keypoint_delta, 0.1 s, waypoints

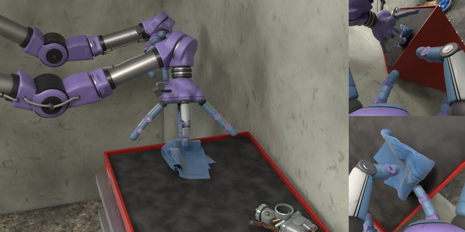R 31 852 1457, 4 89 -46, -8 46 89, 50, tips 0 -35 179, 146 0 157, 0 35 179, -146 0 157. L -27 776 1774, 7 28 -96, -100 8 -5, 60, tips 0 40 179, 146 0 157, 0 -40 179, -146 0 158. Camera 905, 0 47 88, 100 0 0

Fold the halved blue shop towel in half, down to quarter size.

R511480487485510508496504521t500501500i500500500m500500500r501500500 L500500500495501499504500500t500500500i500500500m500500500r500500500
